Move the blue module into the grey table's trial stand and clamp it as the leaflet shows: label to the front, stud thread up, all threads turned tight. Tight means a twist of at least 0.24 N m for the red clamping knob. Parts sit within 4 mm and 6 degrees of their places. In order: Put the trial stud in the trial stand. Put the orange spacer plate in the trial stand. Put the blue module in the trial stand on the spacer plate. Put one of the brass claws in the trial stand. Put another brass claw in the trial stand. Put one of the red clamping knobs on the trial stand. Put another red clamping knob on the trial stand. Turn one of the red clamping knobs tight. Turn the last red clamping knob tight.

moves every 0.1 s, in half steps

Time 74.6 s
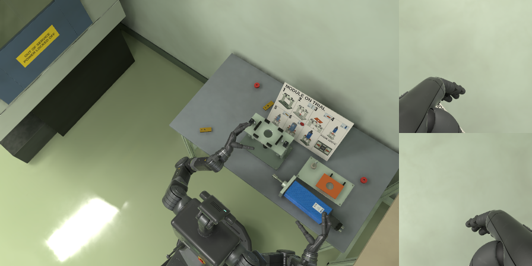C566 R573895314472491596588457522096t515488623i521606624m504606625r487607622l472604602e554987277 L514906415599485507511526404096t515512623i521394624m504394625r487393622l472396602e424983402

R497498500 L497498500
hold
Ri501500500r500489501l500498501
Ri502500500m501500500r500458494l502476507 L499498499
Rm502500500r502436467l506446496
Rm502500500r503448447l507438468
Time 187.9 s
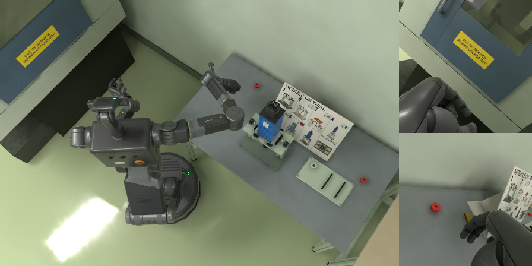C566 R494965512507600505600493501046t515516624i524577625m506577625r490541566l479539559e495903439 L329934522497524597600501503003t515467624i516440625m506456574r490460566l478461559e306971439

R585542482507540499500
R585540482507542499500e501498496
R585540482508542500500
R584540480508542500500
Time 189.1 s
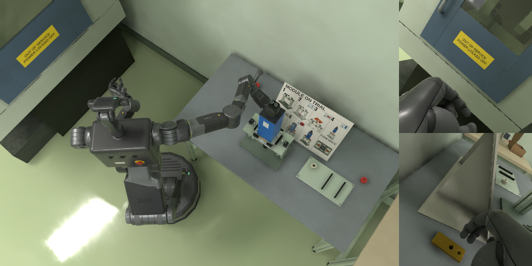C566 R543990502514598512570499428046t515516624i524577625m506577625r490541566l479539559e491912446 L329934522497524597600501503003t515467624i516440625m506456574r490460566l478461559e306971439

R538516491504520499500
R518506496503510500500
R504500499
hold
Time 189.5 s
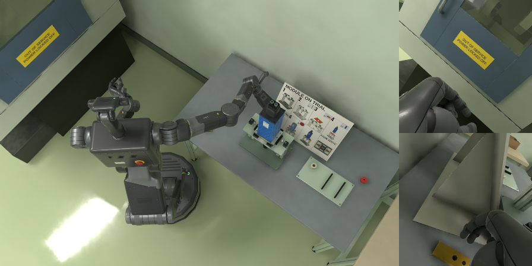C566 R547992501515598512565500424046t515516624i524577625m506577625r490541566l479539559e489915450 L329934522497524597600501503003t515467624i516440625m506456574r490460566l478461559e306971439

hold
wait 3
R499496501
hold
hold
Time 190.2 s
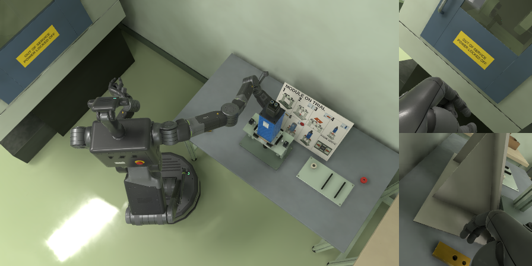C566 R547992501515598512565500424046t515516624i524577625m506577625r490541566l479539559e489915450 L329934522497524597600501503003t515467624i516440625m506456574r490460566l478461559e306971439

hold
R497506500500502500500
R499516499
R499530499500504500500
R499534499500504500500
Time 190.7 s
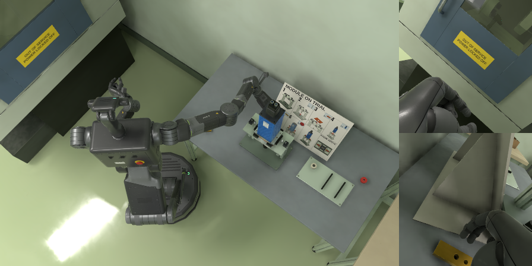C566 R547995501515598512564500423046t515516624i524577625m506577625r490541566l479539559e487917451 L329934522497524597600501503003t515467624i516440625m506456574r490460566l478461559e306971439

R497532500
R497522500
R499510499
hold
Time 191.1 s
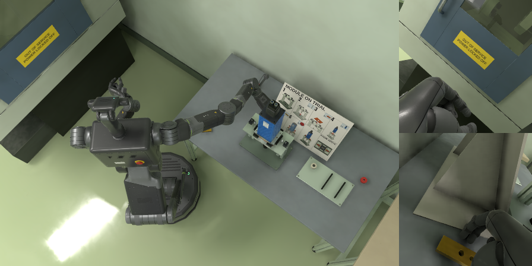C566 R547999501515598512563500422046t515516624i524577625m506577625r490541566l479539559e485920454 L329934522497524597600501503003t515467624i516440625m506456574r490460566l478461559e306971439

hold
Rm500501501
hold
Rt500506500i500495500m500496501
Rt500511500i500489500m500490501
Rt500512500i500488500m500489500
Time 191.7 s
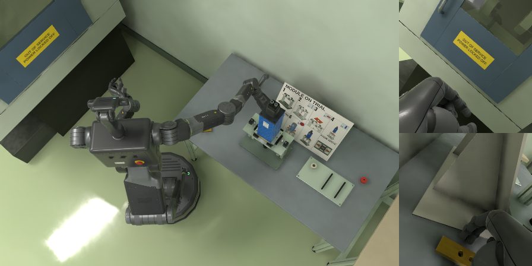C566 R548999500515598511563499422037t515521624i524573625m507574625r490541566l479539559e484920454 L329934522497524597600501503003t515467624i516440625m506456574r490460566l478461559e306971439

Rt500511500i500488500m500488500
Rt500500499i500501500m500501500
R496502501t501505498i499500499m499500499r500500499l500500499
Rt501514496i499496498m499497498r500500497l500500497
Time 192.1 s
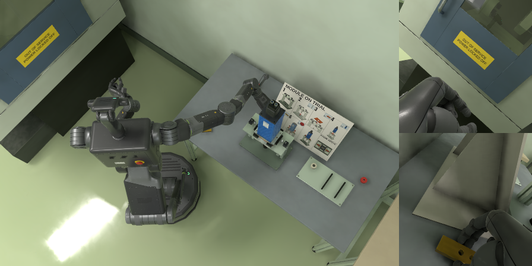C566 R548999501515598512563499422025t515527624i524567625m507567624r490541566l479539559e484920454 L329934522497524597600501503003t515467624i516440625m506456574r490460566l478461559e306971439

Rt502519494i499492497m499493497l501500497
Rt501516495r500500497
Rt502518494i499489497m500490497r500500497l501501498
Rl500500498
Rr500500497l500500498
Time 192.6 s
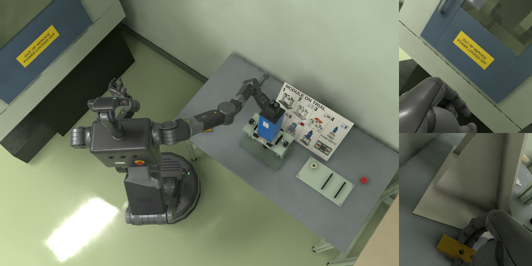C566 R548999501515598511563499422021t515530623i524566625m507566623r490540561l479540555e484921454 L329934522497524597600501503003t515467624i516440625m506456574r490460566l478461559e306971439

Rm499491498r500500497l500500498
R496498501
R496490501t501518494r500501497l500501498
R496480501
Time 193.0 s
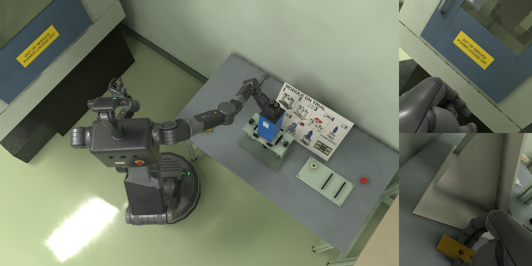C566 R547999501515598512563499422021t515530623i524565625m506566624r491541558l479540553e485920454 L329934522497524597600501503003t515467624i516440625m506456574r490460566l478461559e306971439

R490464501501498499500t501515496i498492498m500492498
R477454500501494499500t501511497i499493499m500494498r499501499l500501499e530462465
R451456498504486499500
R422468494504478499500t501514496i499492498m500493497r499501499l500501499
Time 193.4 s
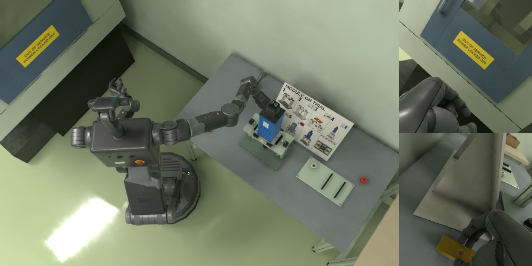C566 R543993501515598513566500425021t515529624i524565625m506566625r490542556l478541551e490914448 L329934522497524597600501503003t515467624i516440625m506456574r490460566l478461559e306971439

R397480494506468497500t501517495i499491497m500492497r500502499
R381490495506464497500t502519494i498490497m500491497
R373494495509462497500
R373494495509462497500t502521494i499489497m499489497
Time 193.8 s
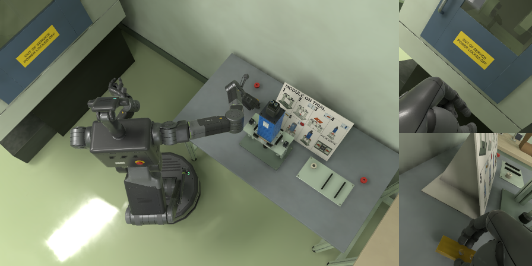C566 R522991501514597521581501442021t515529624i523565625m507565625r490543556l478542551e495907436 L329934522497524597600501503003t515467624i516440625m506456574r490460566l478461559e306971439

R374494497509462497500t502521493
R374494497506462497500
R376494498506462497500
R374494497506462497500
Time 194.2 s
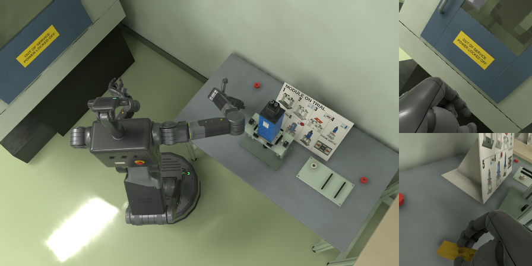C566 R498990500510595528593501464014t517533623i523556623m506567626r490543556l478542551e496906433 L329934522497524597600501503003t515467624i516440625m506456574r490460566l478461559e306971439

R376494498509462497500t500517495i499496499m500484493e496510510
R374494497509462497500
R376494498509462497500t498515495m500482492
R377496497507462496500
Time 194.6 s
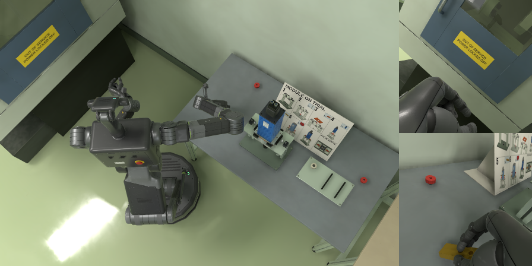C566 R474989500504594535599500489011t518534623i522552622m507567626r490543556l478542551e494910436 L329934522497524597600501503003t515467624i516440625m506456574r490460566l478461559e306971439

R377494497507462496500
R374494497509462497500e477544536
R376494498509462497500
R374494499509462497500
